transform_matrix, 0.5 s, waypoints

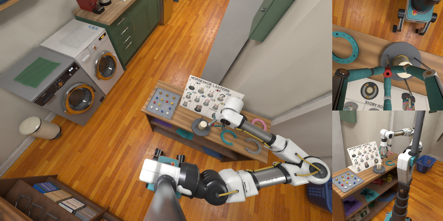R 408 -254 169, 0 0 -100, 40 92 0, 14, tips 0 -13 199, 12 7 199, -11 6 199. Base. Camera 59 5 1011, 40 11 -91, 25 -97 -1
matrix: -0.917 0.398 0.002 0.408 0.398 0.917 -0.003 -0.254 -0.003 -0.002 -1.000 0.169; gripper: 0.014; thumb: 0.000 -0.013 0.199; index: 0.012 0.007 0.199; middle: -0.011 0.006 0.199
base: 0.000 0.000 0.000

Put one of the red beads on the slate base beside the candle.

matrix: -0.917 0.398 0.002 0.399 0.398 0.917 -0.003 -0.254 -0.003 -0.002 -1.000 0.160; gripper: 0.000; thumb: 0.000 -0.008 0.197; index: 0.003 0.002 0.196; middle: -0.002 0.001 0.196
